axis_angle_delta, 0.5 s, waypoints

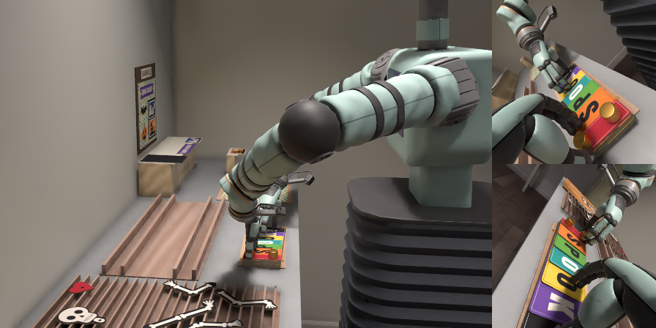R 365 -59 16, 3 6 -100, 40 92 7, 64, tips 12 2 105, 20 76 105, 5 81 105. L 395 111 33, 0 0 -100, -1 100 0, 29, tips 12 -19 105, 20 -60 105, 5 -60 105. Base. Camera 317 1202 505, 8 -97 -25, -100 -9 2

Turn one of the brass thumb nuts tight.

right position: 0.0 -0.2 -0.9; rotation: -0.42 0.49 -0.76 1.0; gripper: 4.9; thumb: 0.0 0.0 -0.1; index: -0.1 -0.1 0.1; middle: 0.0 -0.9 0.1
left position: 0.1 0.1 0.0; rotation: -0.01 0.01 1.00 32.9; gripper: 3.0; thumb: 0.0 0.0 0.0; index: 0.1 0.0 0.1; middle: 0.0 0.0 0.0
base: 0.0 0.0 0.0
